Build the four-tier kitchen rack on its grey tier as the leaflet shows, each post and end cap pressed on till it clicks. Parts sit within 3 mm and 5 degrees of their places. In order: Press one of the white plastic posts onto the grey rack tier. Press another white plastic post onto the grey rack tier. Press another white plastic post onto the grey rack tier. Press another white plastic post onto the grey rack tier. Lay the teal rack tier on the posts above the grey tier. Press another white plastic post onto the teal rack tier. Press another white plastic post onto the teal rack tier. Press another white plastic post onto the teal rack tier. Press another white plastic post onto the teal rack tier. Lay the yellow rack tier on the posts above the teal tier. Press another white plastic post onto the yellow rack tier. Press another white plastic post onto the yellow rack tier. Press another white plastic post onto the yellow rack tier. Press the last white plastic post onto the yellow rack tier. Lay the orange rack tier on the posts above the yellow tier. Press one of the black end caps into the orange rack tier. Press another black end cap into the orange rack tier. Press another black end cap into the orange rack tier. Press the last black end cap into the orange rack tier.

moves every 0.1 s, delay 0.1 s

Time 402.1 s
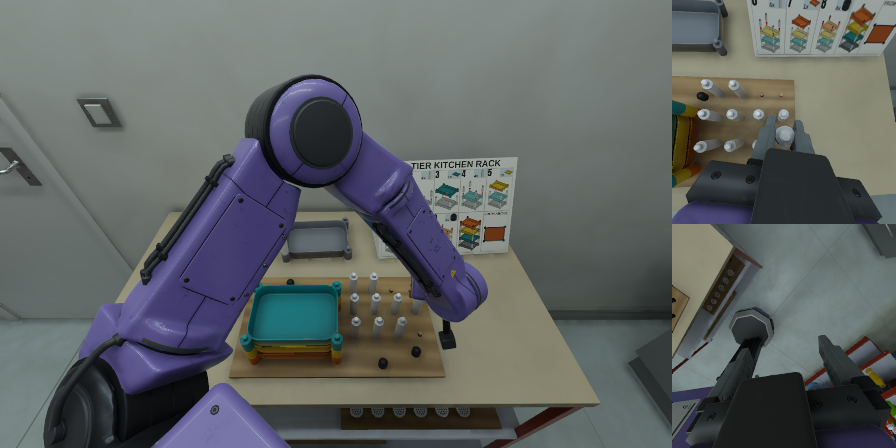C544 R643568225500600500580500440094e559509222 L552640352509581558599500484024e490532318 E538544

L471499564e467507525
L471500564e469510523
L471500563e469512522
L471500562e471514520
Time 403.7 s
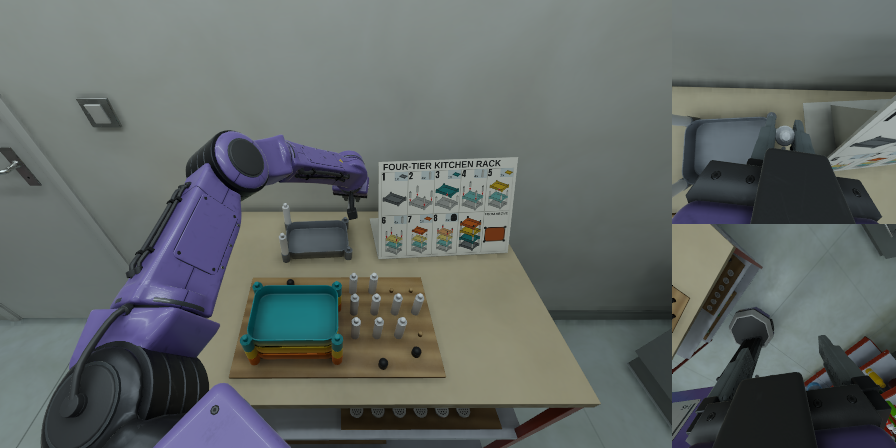C544 R643568224500600500580500440094e559509222 L511649436508582557599501485024e465568341 E538544

L496531512
L500519503
L502508499
hold
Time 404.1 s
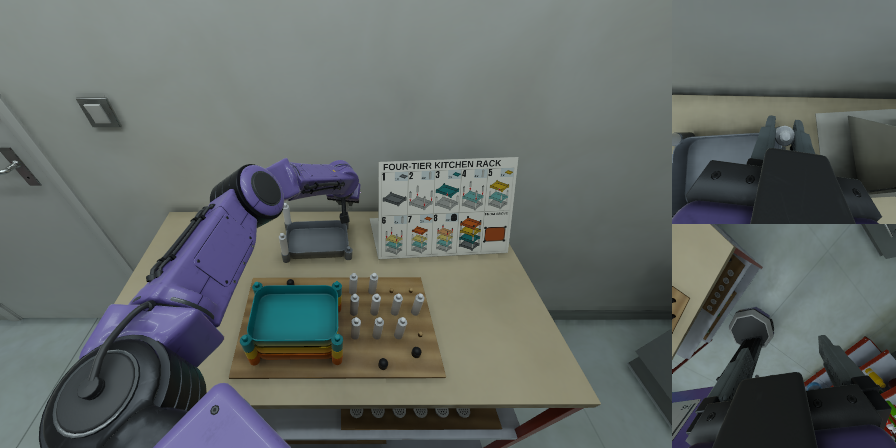C544 R643568224500600500580500440094e559509222 L510657440509581558599500485024e468576341 E538544

hold
hold
L500507501
L500513502
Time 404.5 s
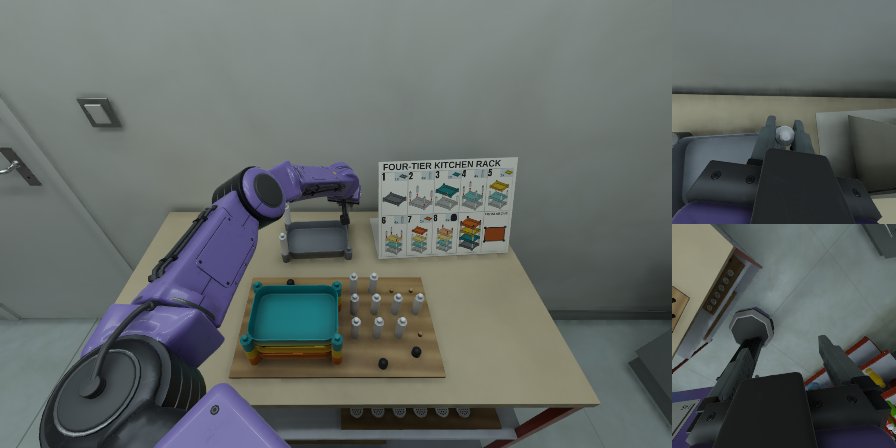C544 R643568225500600500580500440094e559509222 L510657440509581558599500485024e468576341 E538544

L500517502
L500517502500500499500
L500516501
L500516500
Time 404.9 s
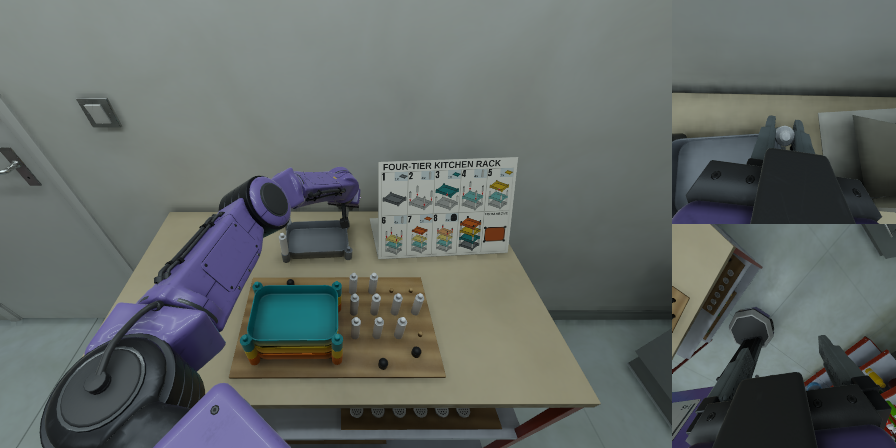C544 R643568224500600500580500440094e559509222 L510662440509581558599500485024e470582341 E538544

L501514501
L501512503
hold
hold
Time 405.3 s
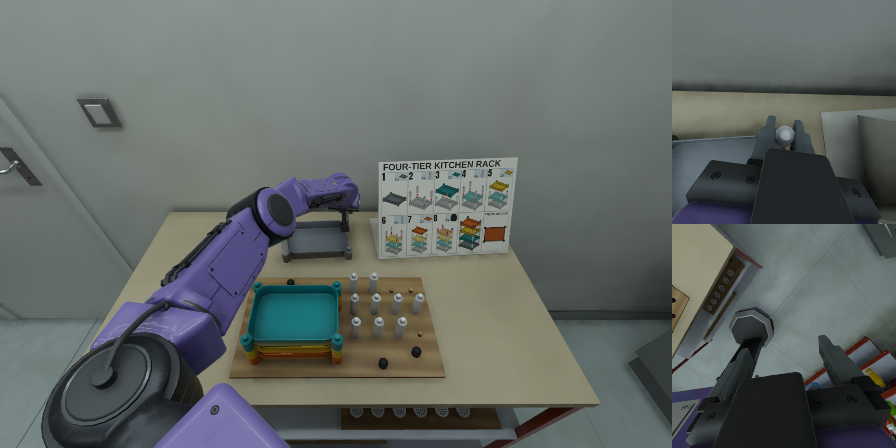C544 R643568225500600500580500440094e559509223 L510665442509581558599499485024e473587341 E538544

L500510501
hold
hold
hold
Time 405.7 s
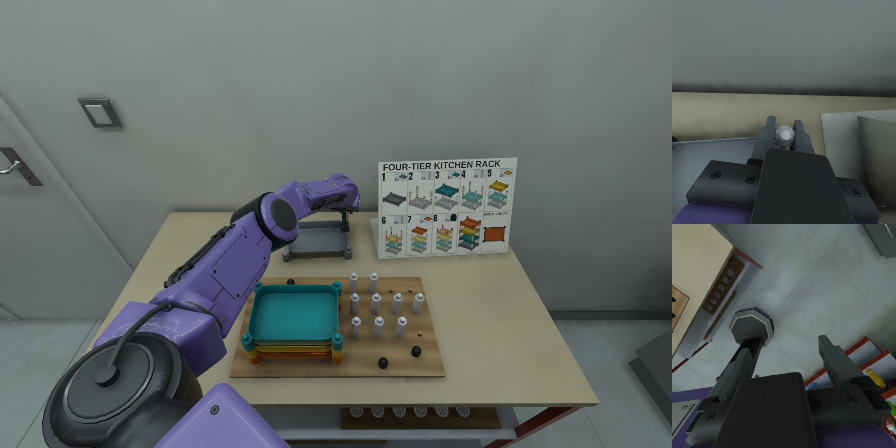C544 R643568225500600500580500440094e559509223 L510666442510580559599499485024e473588341 E538544

L500503498
L500498497
L499497497
hold
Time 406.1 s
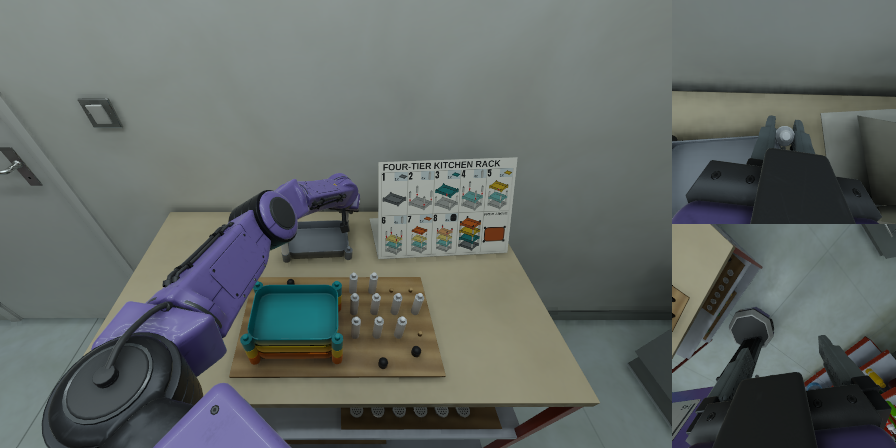C544 R643568225500600500580500440094e559509222 L510665441509581558599500485024e471585341 E538544

hold
hold
hold
hold
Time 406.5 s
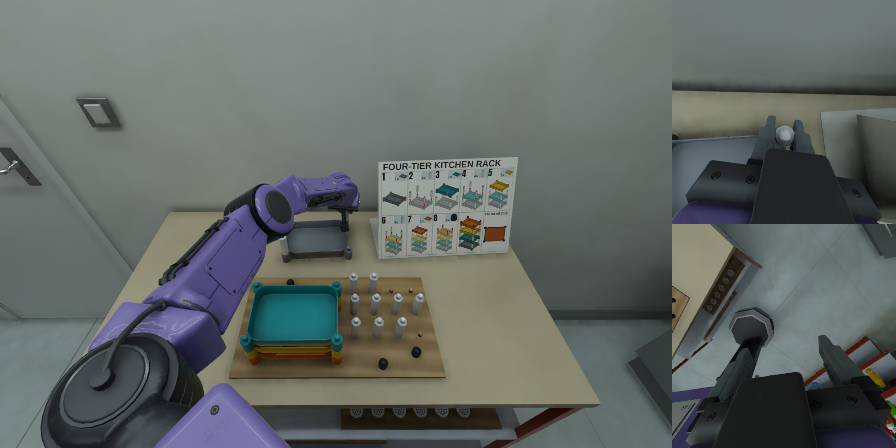C544 R643568225500600500580500440094e559509222 L510665440510581558599499485024e471584341 E538544

L500500500
L500501500
L500502499
L500502499
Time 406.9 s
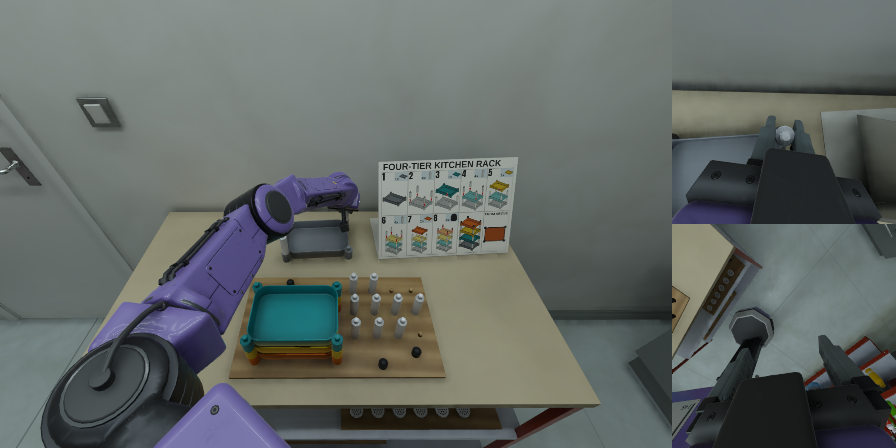C544 R643568224500600500580500440094e559509222 L510665440509581558599499485024e471584340 E538544

hold
L500500500500500500513
hold
hold
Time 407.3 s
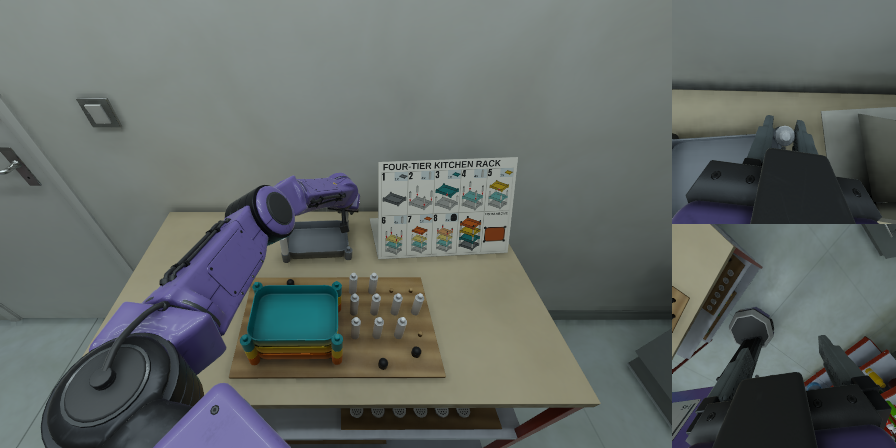C544 R643568224500600500580500440094e559509222 L510665440509581557599500484037e471584341 E538544

hold
L500495500
L500487500
L500472500
L500455500e484465503
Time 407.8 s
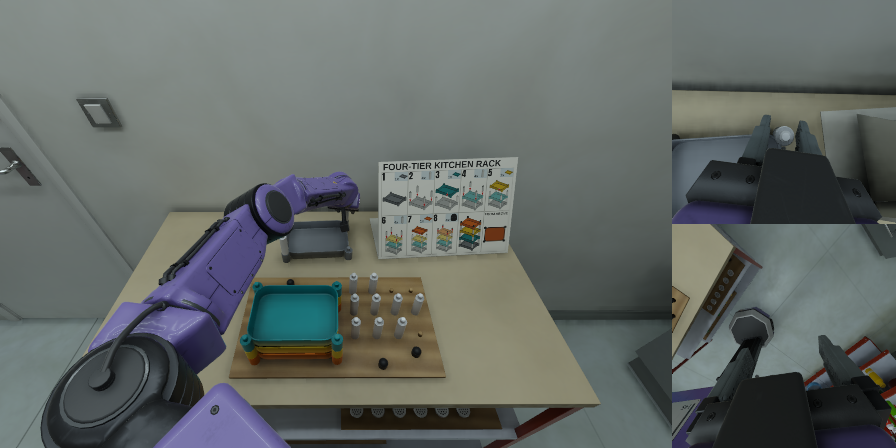C544 R643568224500600500580500440094e559509222 L510663440509581558599500484037e470581341 E538544

L501441499e481458502
L501432497499500500500e479457500
L504431492498500500500e481457497
L508432484497500501500e483457494
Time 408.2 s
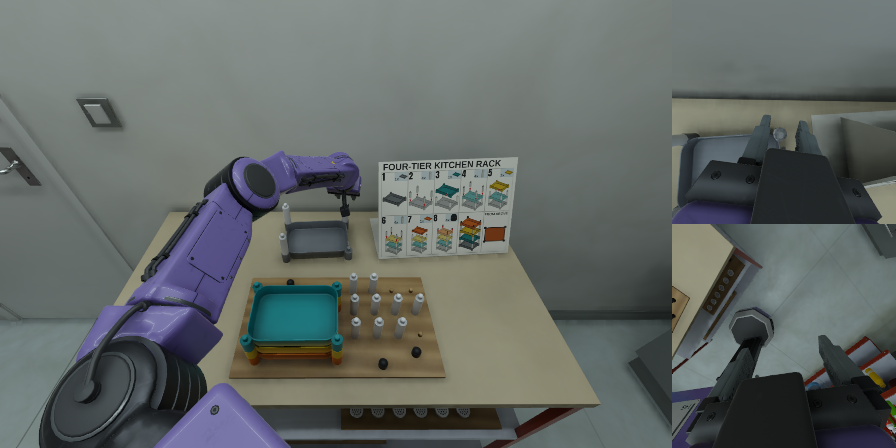C544 R643568225500600500580500440094e559509222 L511641439509581557599500484037e463566341 E538544

L514440473497500501500
L522451460496500501500
L527468449496500501500
L531486442496500501500
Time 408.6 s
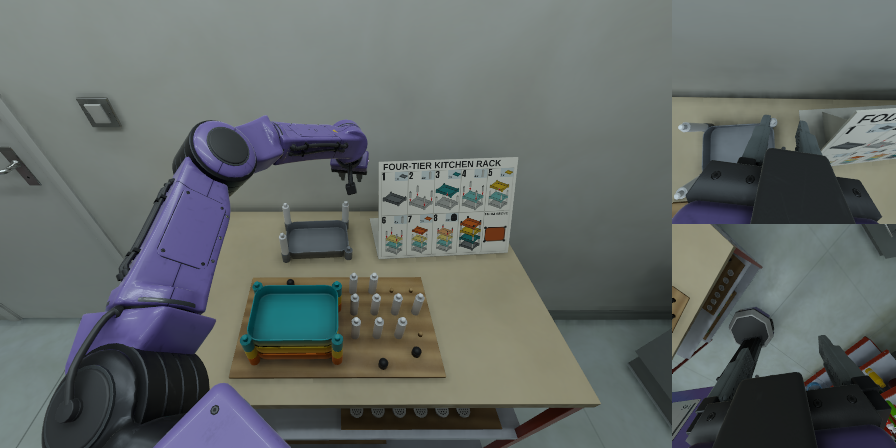C544 R643568224500600500580500440094e559509222 L516624430509583555599500484037e459552338 E538544

L532502438496500501500e504474489
L533513438496500501500e510481491
L533520438495500501500e515485492
L533523439496500501500e521487492
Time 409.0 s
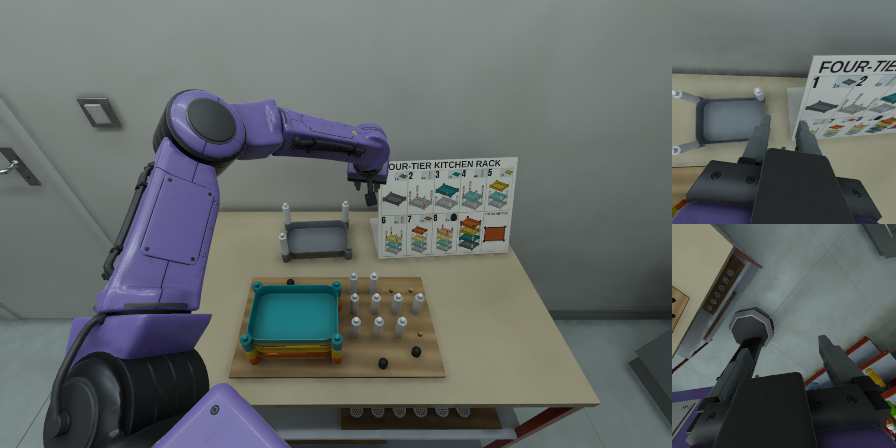C544 R643568225500600500580500440094e559509222 L527624410509585552599500484037e462543334 E538544

L533523439496500501500e525489491
L533523439496500501500e528491490
L532523439496500501500e530493490
L532524439496500501500e532495489
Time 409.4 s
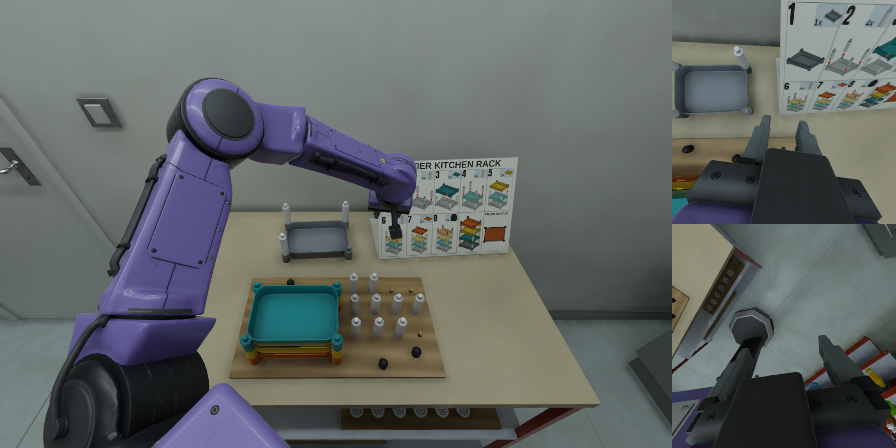C544 R643568225500600500580500440094e559509222 L538632390508587548599500485037e471540331 E538544

L531526440496500501500e534498489
L531529442496500500500e537502488
L530532445496500500500e538507488
L528537448e539512488
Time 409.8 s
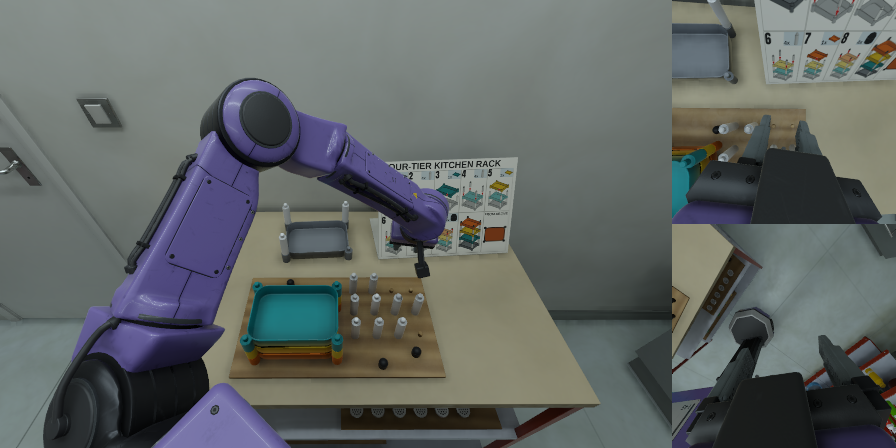C544 R643568225500600500580500440094e559509222 L549641370507589544599500485037e483540327 E538544

L522537458498501500500
L514533472
L507523486499500500500
L502512495499500500500
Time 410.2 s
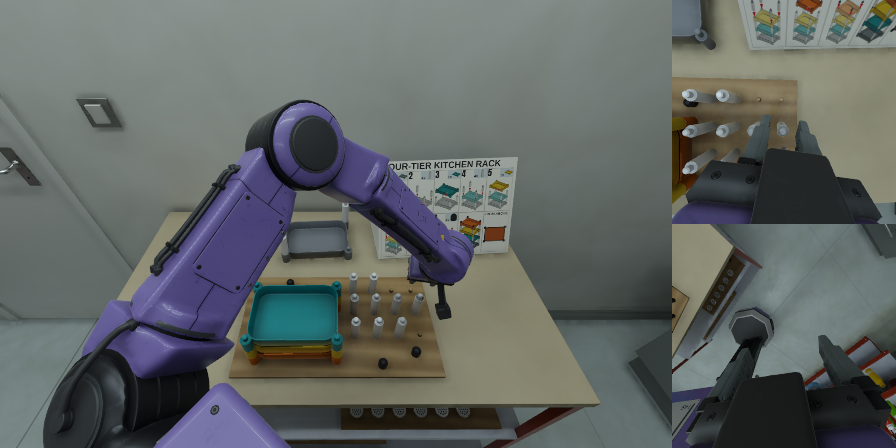C544 R643568225500600500580500440094e559509222 L556654356507590542599500484037e493545324 E538544

L500505499
hold
hold
hold
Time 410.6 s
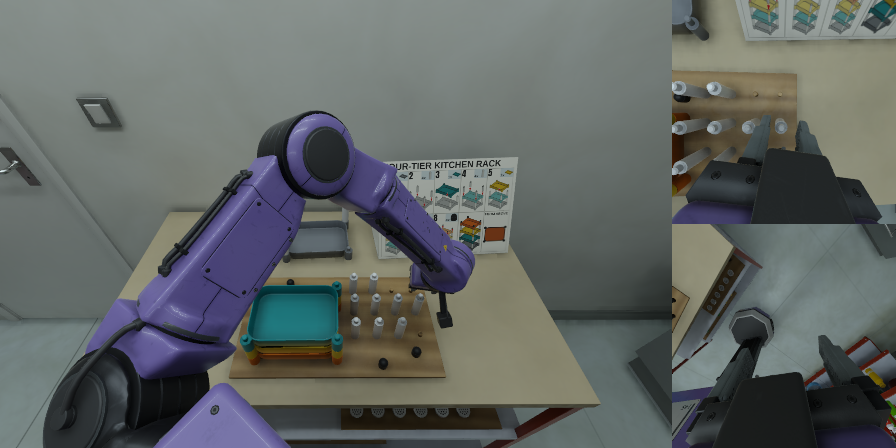C544 R643568225500600500580500440094e559509222 L556655356507591542599500484037e494546324 E538544

L500506500
L499513500
L499524500e508516503
L500532500e510521503
L500535500e512525503
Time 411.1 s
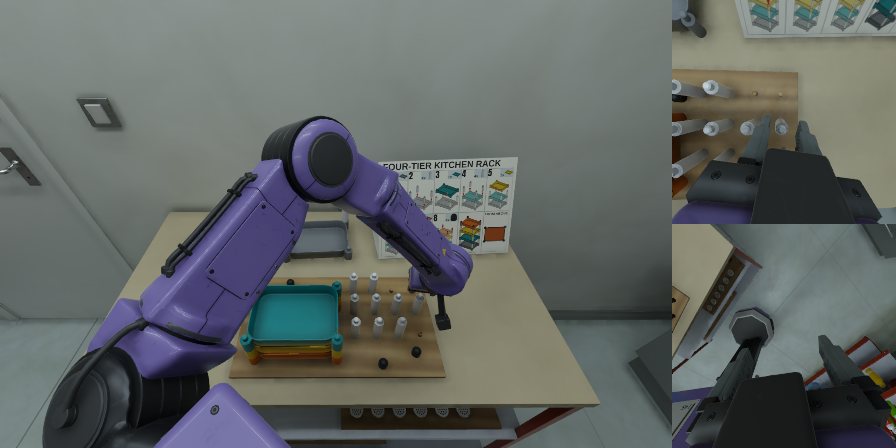C544 R643568225500600500580500440094e559509222 L556660356507591542599500484037e496550325 E538544

L500534500
L499527500
L499520500
L499511499
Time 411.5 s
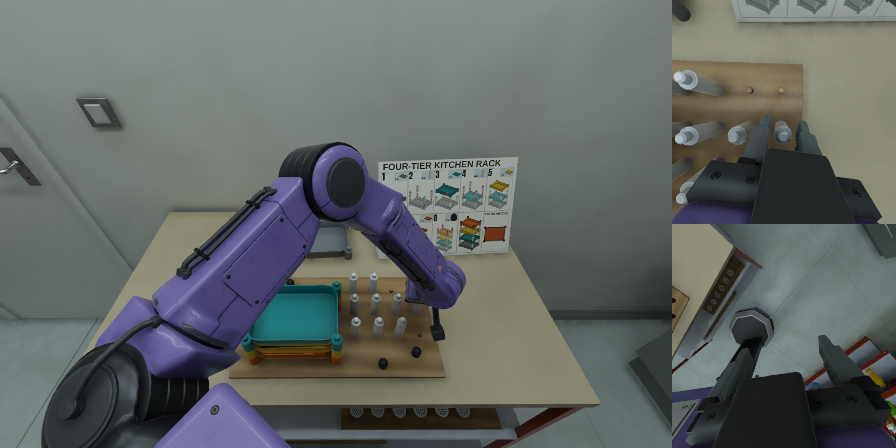C544 R643568224500600500580500440094e559509222 L556671356506591542599500484037e500557325 E538544

hold
L500501500
L500500500500500500462
hold
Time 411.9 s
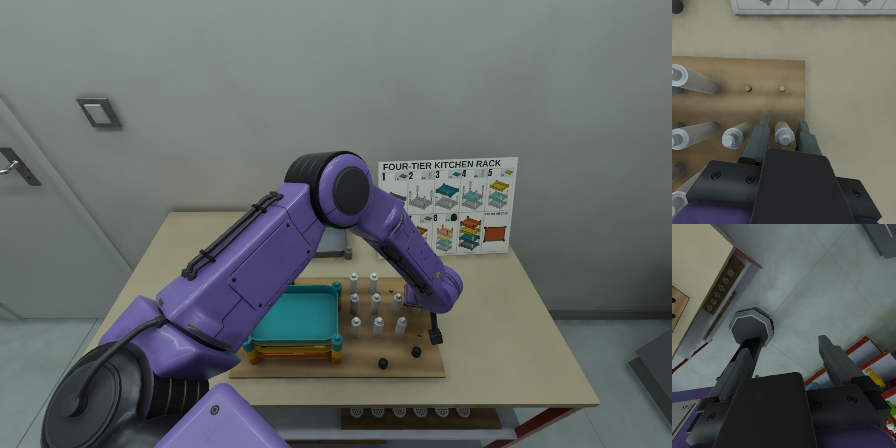C544 R643568225500600500580500440094e559509222 L556673356507591542599500484026e500558325 E538544

hold
hold
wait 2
L500493500
L500485500
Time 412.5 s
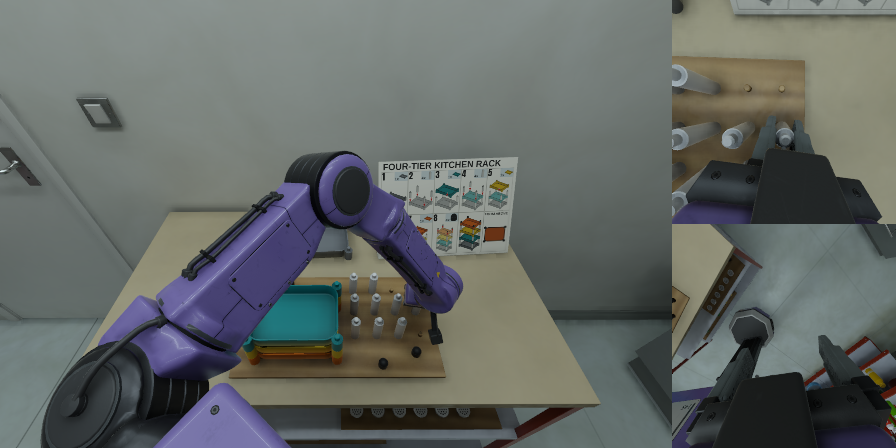C544 R643568225500600500580500440094e559509222 L556673356507591542599500484024e500557325 E538544

L498469502e488479501
L495456505e480471502
L487448514e469467506
L479449524e462468508
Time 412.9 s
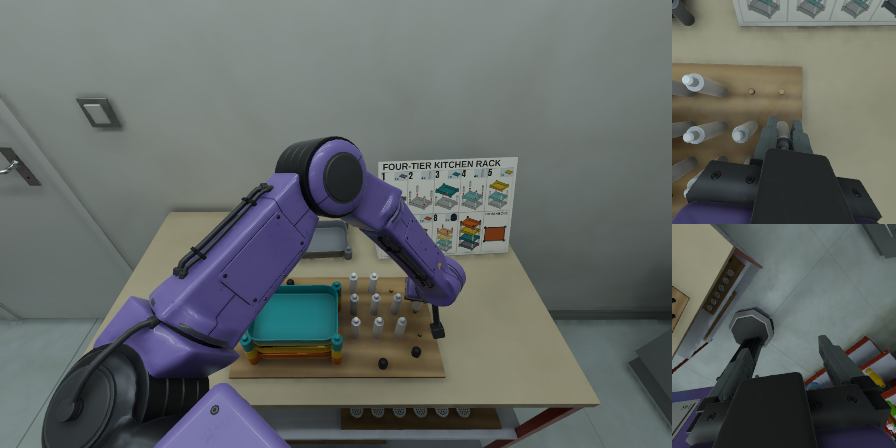C544 R643568225500600500580500440094e559509222 L555662357507591542599500484021e494549326 E538544

L468458536e456476512
L461470544e454485514
L456483549e455495516
L455493551e457502516
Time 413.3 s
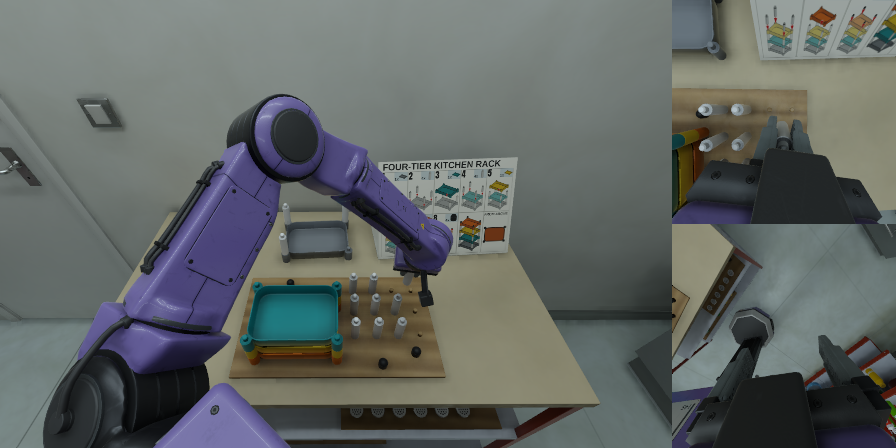C544 R643568225500600500580500440094e559509222 L545649369507591542599500484021e479542330 E538544

L454500552e460508515
L454504552e463513514
L454507551e465516513
L455509551e467518512
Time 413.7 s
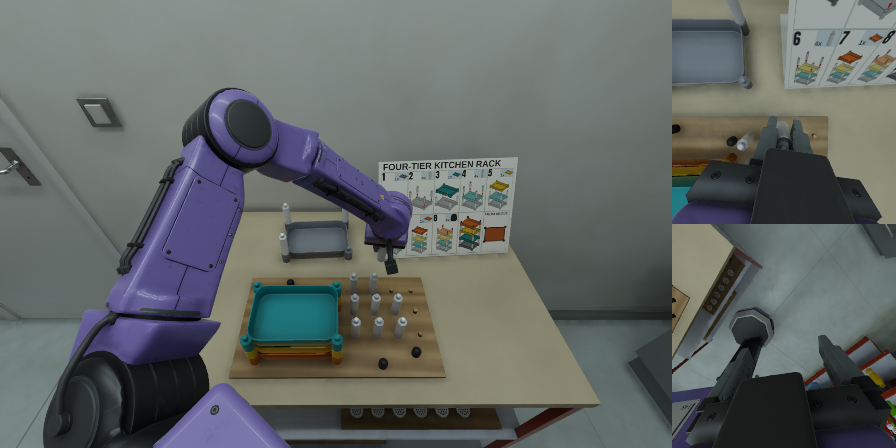C544 R643568225500600500580500440094e559509222 L529648386507591542599500484021e466546335 E538544

L455512550e471521512
L459515546e476523510
L471519532
L484520517
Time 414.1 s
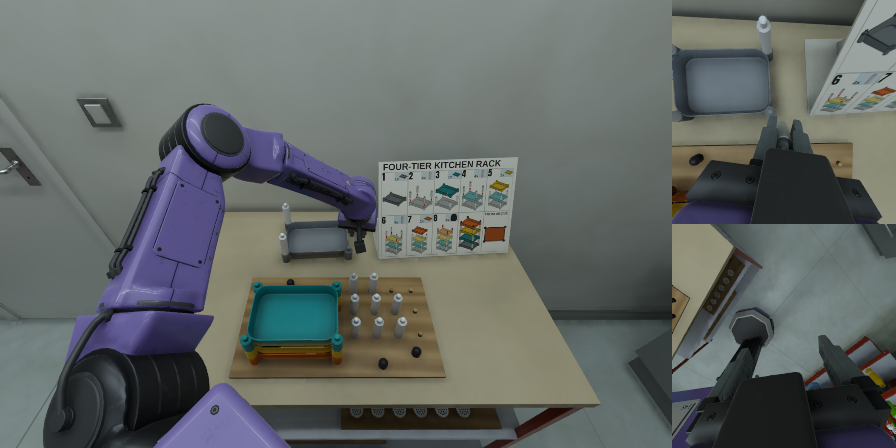C544 R643568224500600500580500440094e559509222 L514653402507591541599500484021e457553338 E538544

L495515506
hold
hold
hold
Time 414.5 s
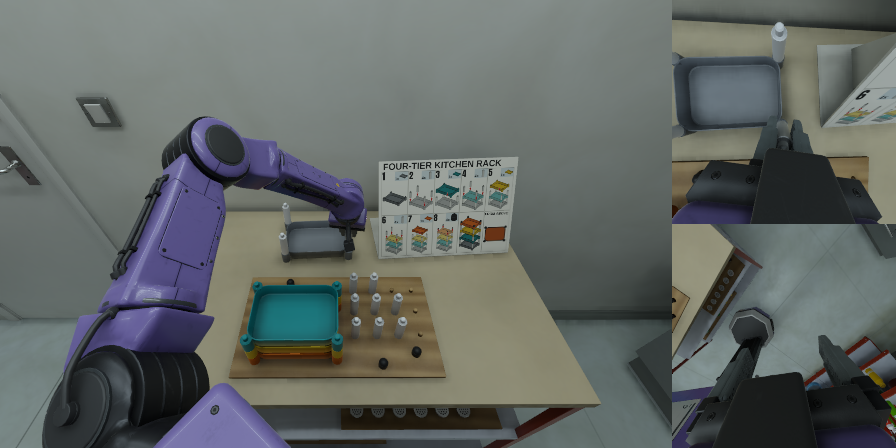C544 R643567225500600500580500440094e559509222 L512657405507591542599500484021e458555339 E538544

hold
L501499501496500500500
L502499501492500501500
L502499502489500502500
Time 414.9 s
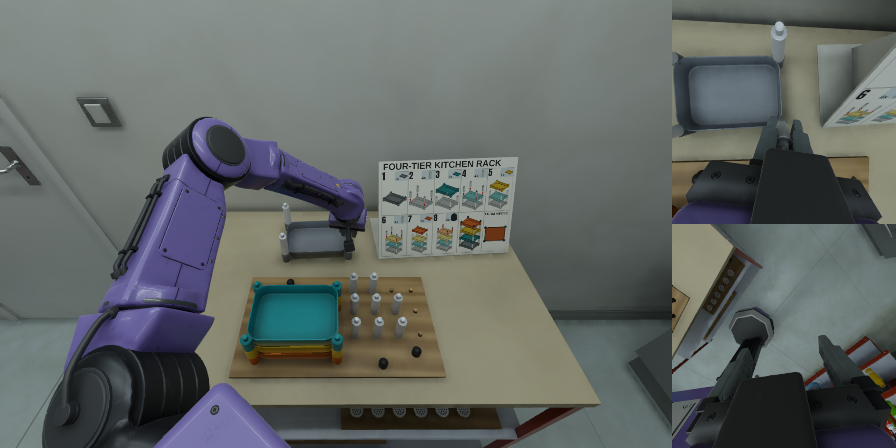C544 R643567225500600500580500440094e559509222 L512657405506592539599500484021e458557340 E538544

L502499502489500502500
L502499502492500501500
hold
hold
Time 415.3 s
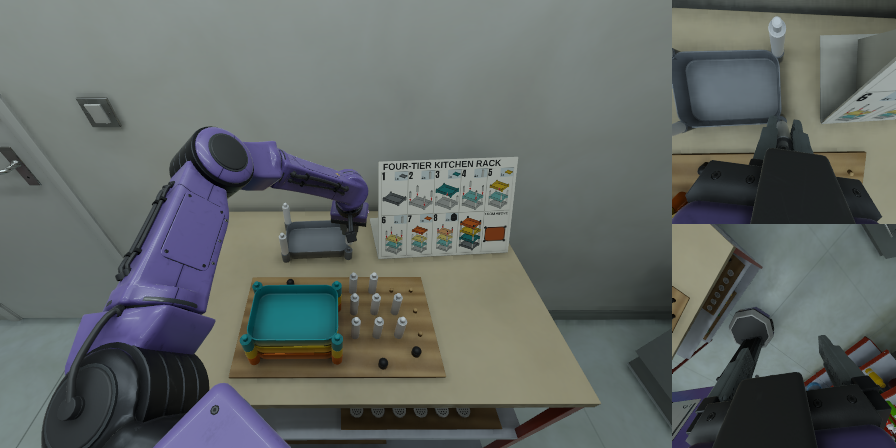C544 R643567224500600500580500440094e559509222 L513657406505596529599500484021e459560340 E538544

hold
hold
L499506500
L499513500
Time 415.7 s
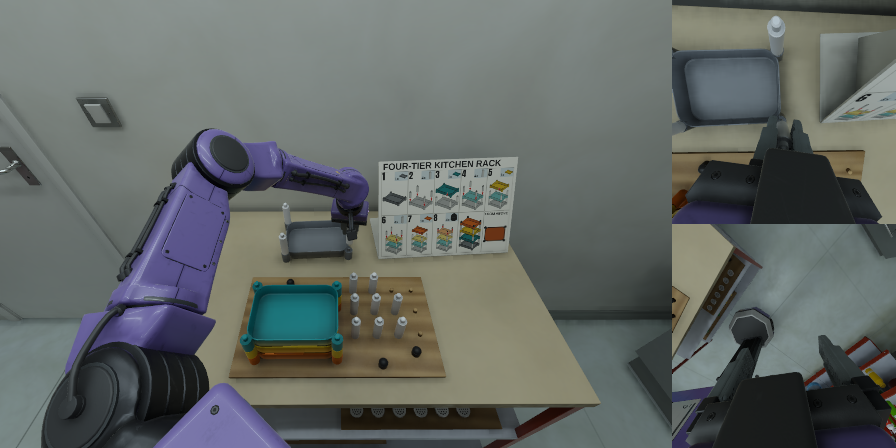C544 R643567225500600500580500440094e559509222 L513657406505596529599500484021e459560341 E538544

L499518500
L500518500
L500517500
L500515500
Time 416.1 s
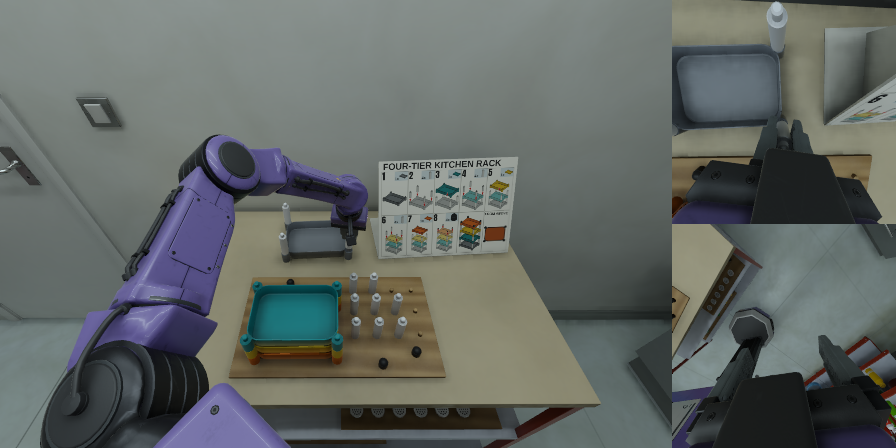C544 R643567225500600500580500440094e559509222 L512663406505596529599500485021e461563341 E538544

L500515501
L500513502
L500510502
L500510502
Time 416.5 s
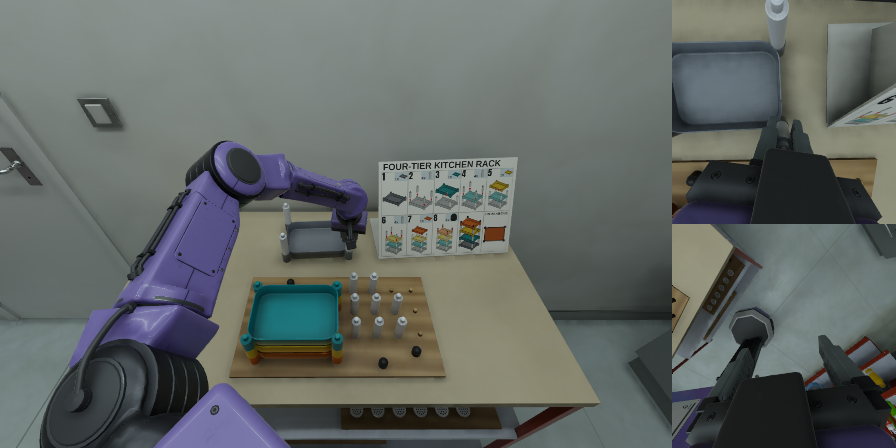C544 R643568225500600500580500440094e559509223 L513665407505595529599500484021e462566343 E538544

hold
hold
hold
L500503501
L500498500
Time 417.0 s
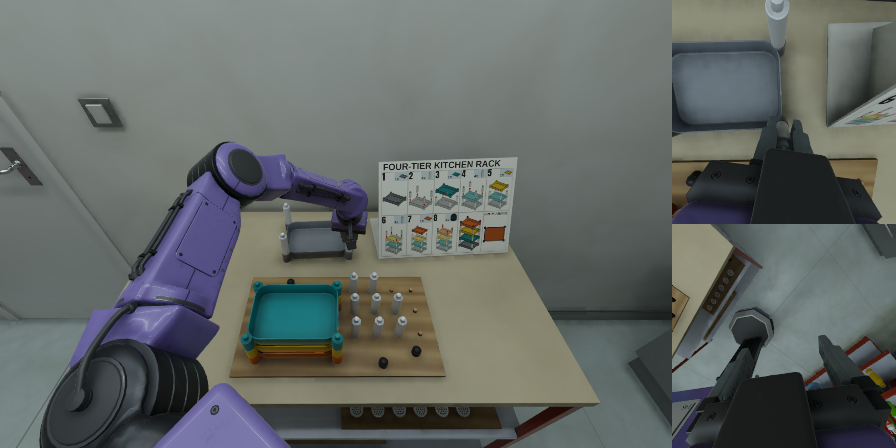C544 R643568225500600500580500440094e559509223 L513665407504596529599500485021e462566342 E538544

L500497500
hold
hold
hold
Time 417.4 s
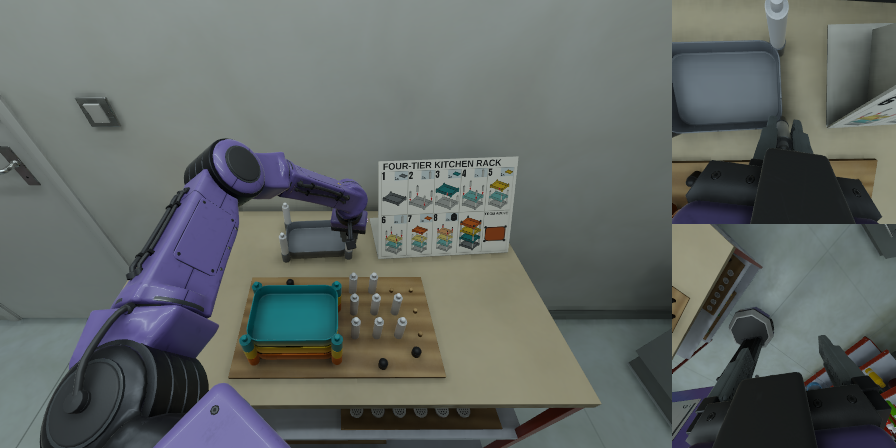C544 R643567224500600500580500440094e559509221 L512665406505596529599500485021e461564341 E538544

L500498499
Le499501501
hold
L500501500
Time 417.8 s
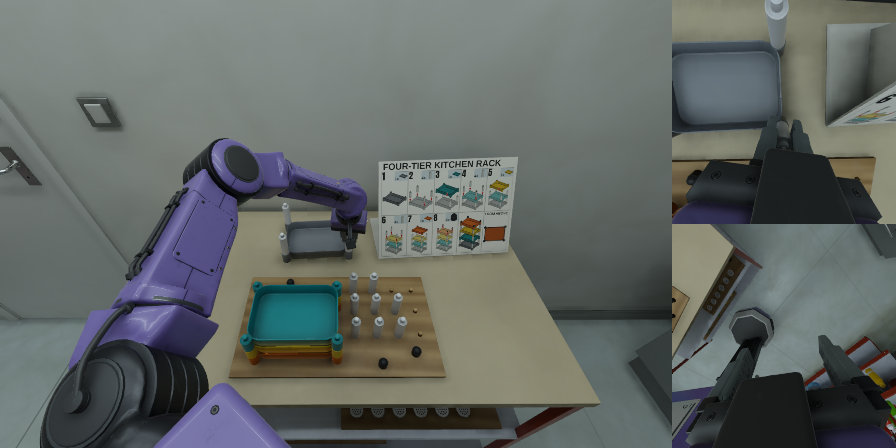C544 R643568224500600500580500440094e559509222 L512665406505596528599499485021e461565341 E538544

L499503500
hold
L500501500500500501517
L500500500
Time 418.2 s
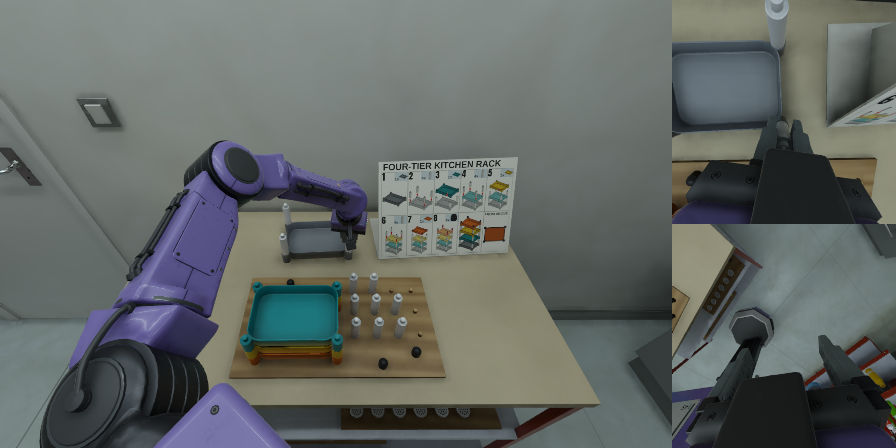C544 R643568225500600500580500440094e559509222 L512666406504596529599500484038e461565341 E538544

hold
hold
L500498499
L500491499
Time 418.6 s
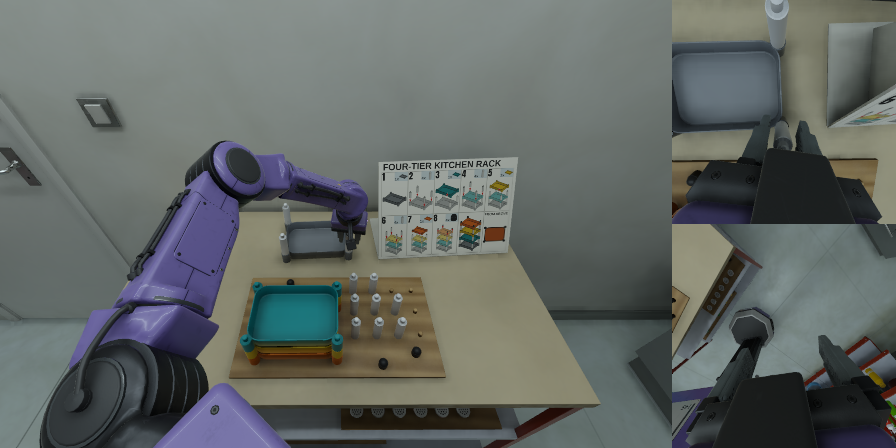C544 R643568225500600500580500440094e559509222 L512666406504596529599500485038e461565341 E538544

L500481500
L499465500
L498456497500499500500e483476495
L494460489499494499500
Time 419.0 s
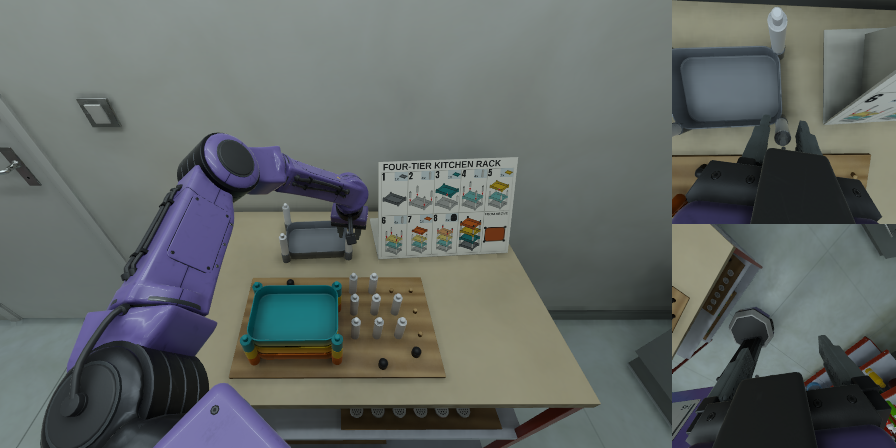C544 R643568224500600500580500440094e559509222 L512656406504596529599500485038e458559340 E538544

L490474481498488499500
L487486477496482499500
L486493477496479499492
L487496478495477498500
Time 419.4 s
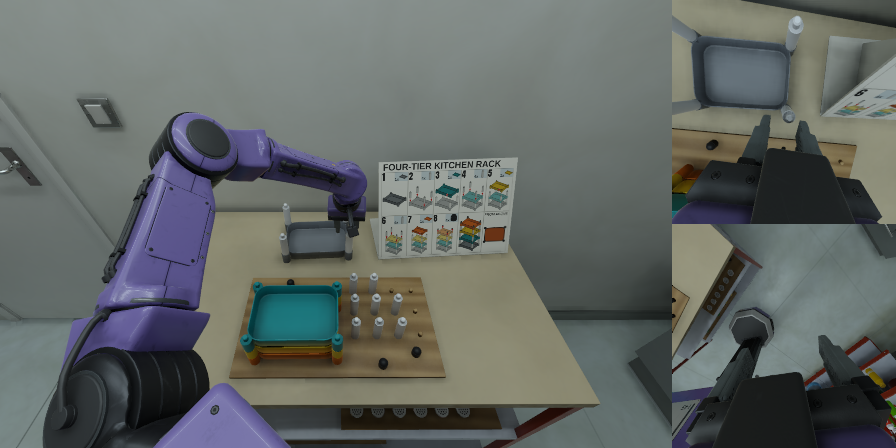C544 R643568225500600500580500440094e559509222 L508649398501597526600498505030e454552338 E538544

L487497479495477498500
L488497479495477498500e495490495
L488498480496477498500e495490495
L489498480496477498500e496490495
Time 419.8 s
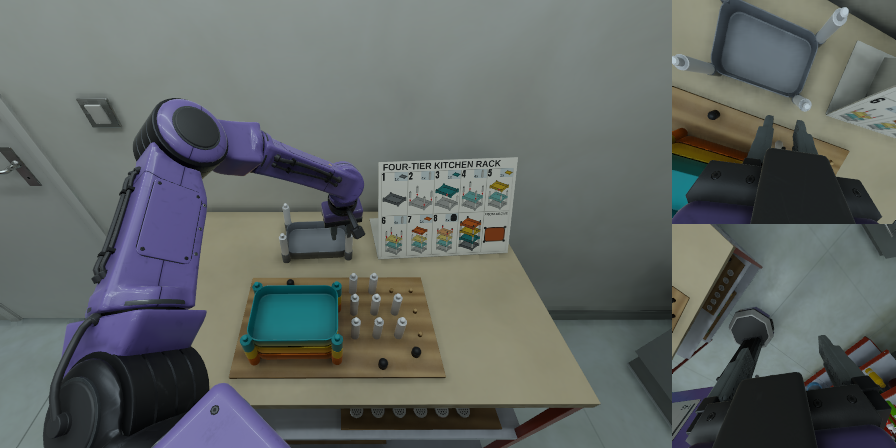C544 R643568225500600500580500440094e559509222 L504648392497598521596496528030e452548336 E538544

L489498481496478499500e497490495
L490498481495478499500
L490499481495478499500
L490499481495477498500
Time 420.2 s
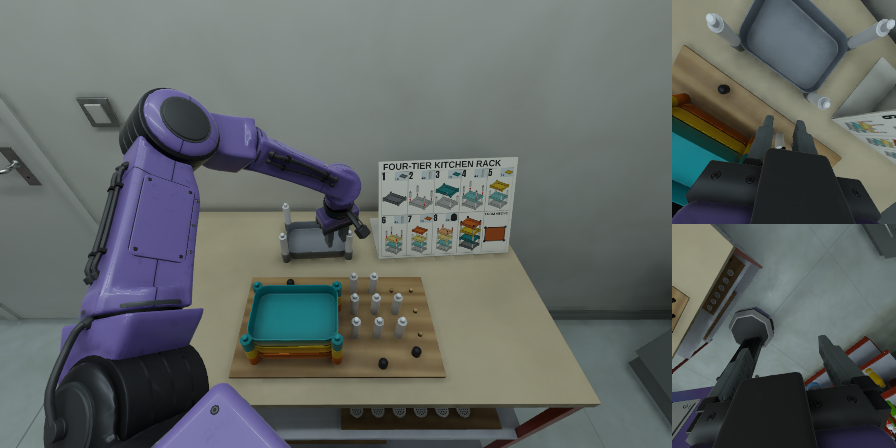C544 R643567225500600500580500440094e559509222 L501647386494599515585497553030e451544334 E538544

L490499482496477498500
L490499482496477498500e495492496
L490499482496477498500
L490499481495477498500
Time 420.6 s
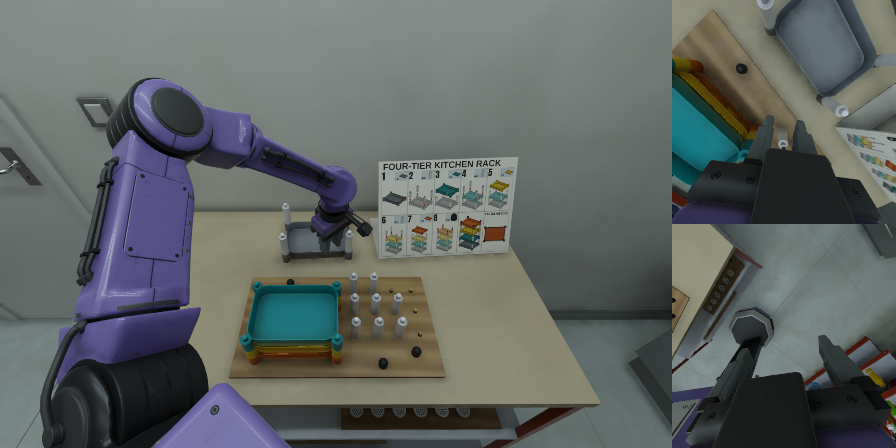C544 R643568225500600500580500440094e559509222 L498647379494599509568498574030e450541333 E538544

L490499481495477498500
L490499481495478498500
L490498481496478499500e493492494
L490498480496478499500
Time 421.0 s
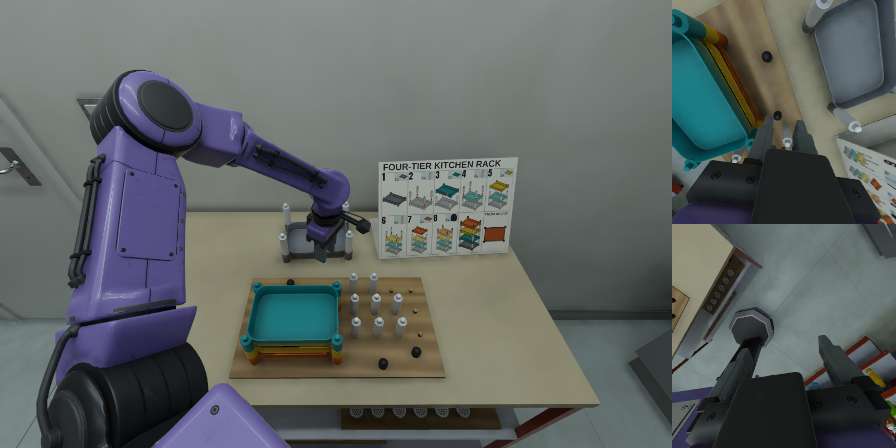C544 R643568225500600500580500440094e559509222 L494647373495600502546500589030e448538331 E538544

L490499479496477498500
L489499479496477498500
L489499478495477498500
L489498477495478498500
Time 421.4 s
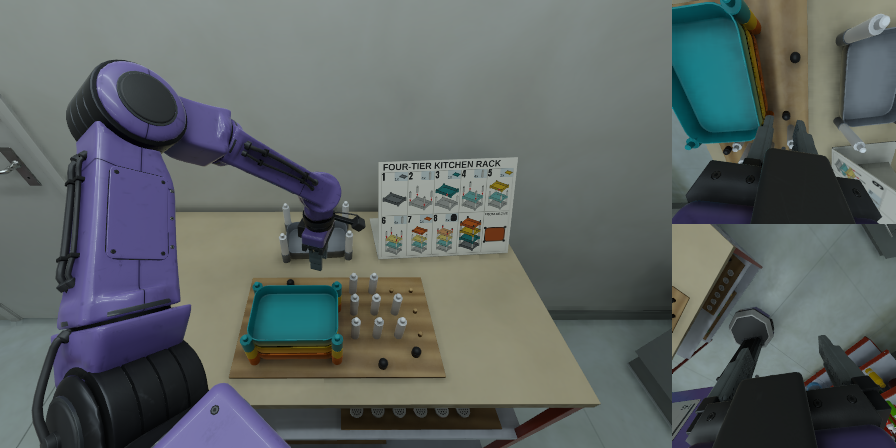C544 R643568225500600500580500440094e559509222 L491647366497600497520504598030e445535328 E538544

L489498476496479498500
L489498477497484499500e499485487
L489498480498490500500e505484488
L492499488499495500500e506489491
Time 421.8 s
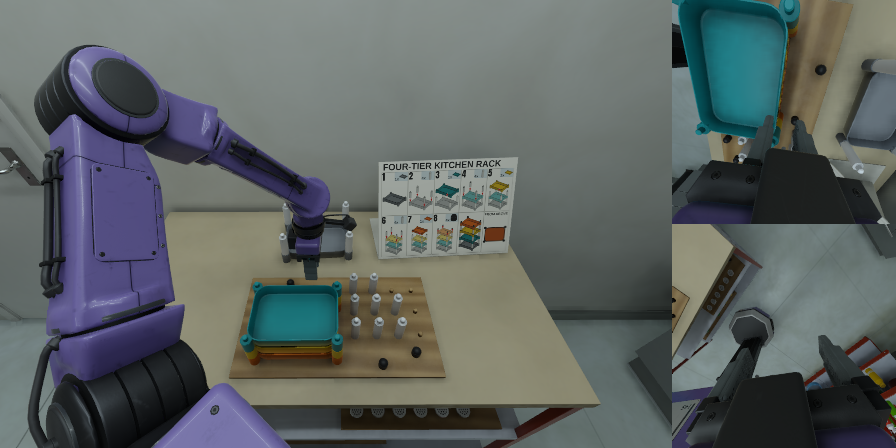C544 R643568225500600500580500440094e559509222 L487646358500600493500507600030e444530324 E538544

L496499494499498500500
hold
L500500500
hold
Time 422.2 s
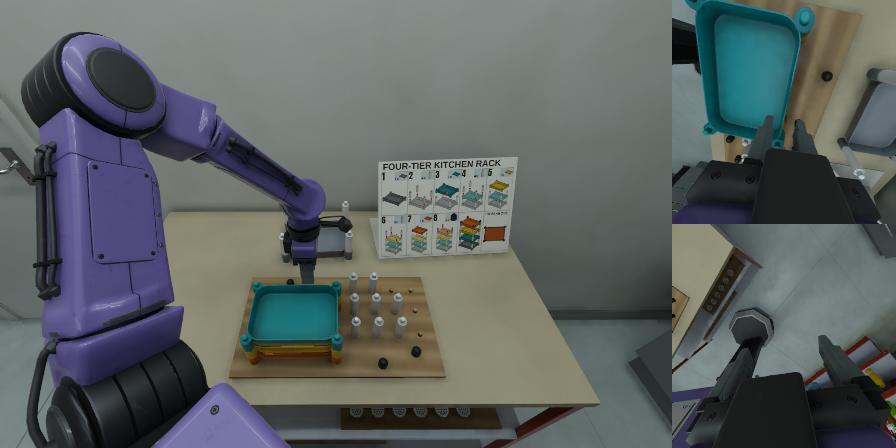C544 R643567224500600500580500440094e559509222 L486645357500600492498508600030e445528323 E538544

L500502500500500500494
L499509499
L499519499
L499530498
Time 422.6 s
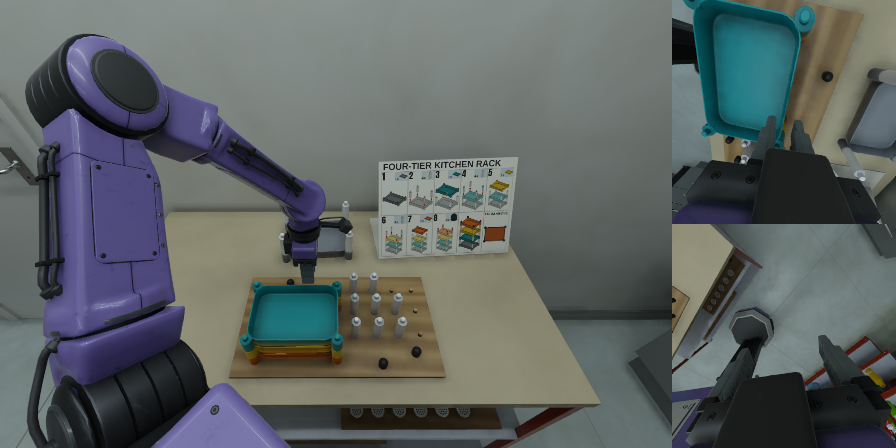C544 R643568225500600500580500440094e559509222 L486648357500600492498508600024e446530324 E538544

L499536498
L499533497e511517515
L500525498e507514511
L500513498
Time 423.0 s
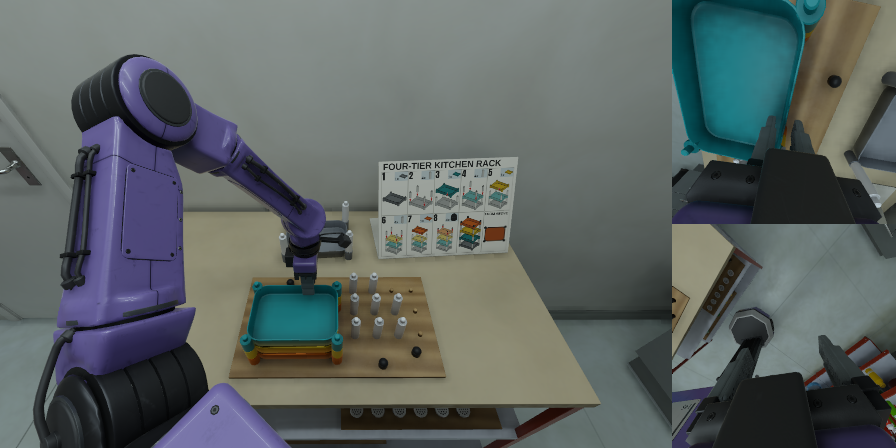C544 R643568224500600500580500440094e559509222 L486659356500600491499509600024e450535329 E538544

hold
L500501499
L500500500500500500476
hold
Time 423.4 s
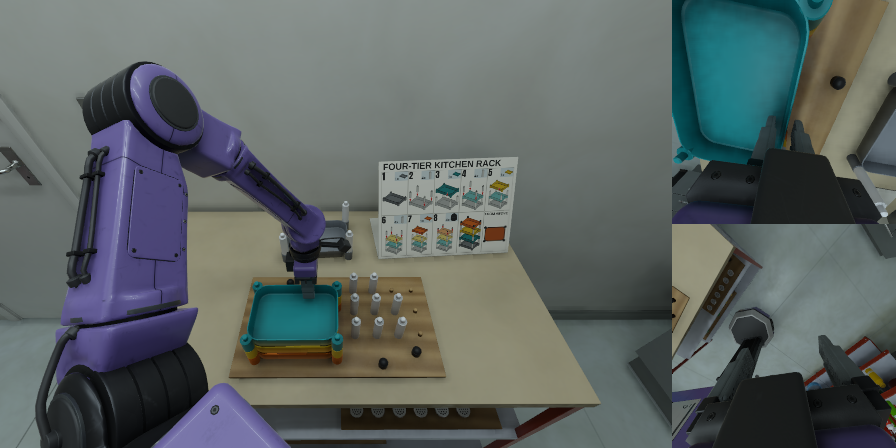C544 R643567225500600500580500440094e559509222 L486660356500600492498508600022e450536330 E538544

hold
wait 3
L500494500
L500488500
L500479500500503500500
